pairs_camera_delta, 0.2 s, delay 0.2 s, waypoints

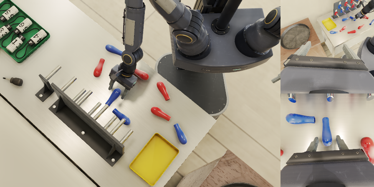R -103 -8 1420, -32 64 69, -81 -57 15, 60. L 509 1 1124, -75 52 40, -33 -83 45, 110. Camera 1366, 6 -33 -94

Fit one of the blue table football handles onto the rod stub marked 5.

R: position x=-3 y=+6 z=+6 rotation rx=-0.3 ry=+0.1 rz=+0.3 | L: position x=+0 y=+0 z=+0 rotation rx=+0.0 ry=-0.1 rz=+0.0
